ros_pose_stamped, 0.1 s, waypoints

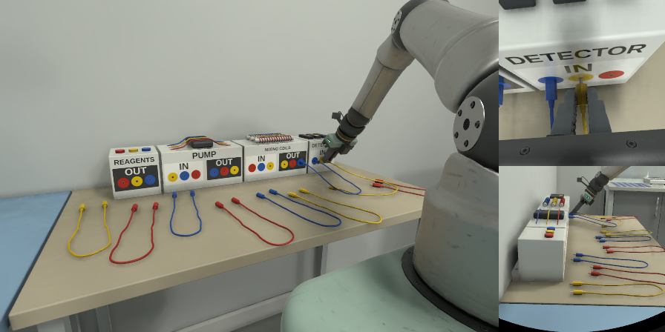R 709 -382 840, 61 -2 -79, -3 -100 0, 12. Camera -57 323 1072, 87 -42 -25, -43 -90 1
pose: {position: {x: 0.7088, y: -0.3818, z: 0.8404}, orientation: {x: 0.946, y: -0.013, z: 0.324, w: 0.004}}
gripper: {position: 0.0117}

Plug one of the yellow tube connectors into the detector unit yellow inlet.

pose: {position: {x: 0.7180, y: -0.3814, z: 0.8424}, orientation: {x: 0.946, y: -0.010, z: 0.325, w: 0.002}}
gripper: {position: 0.0005}
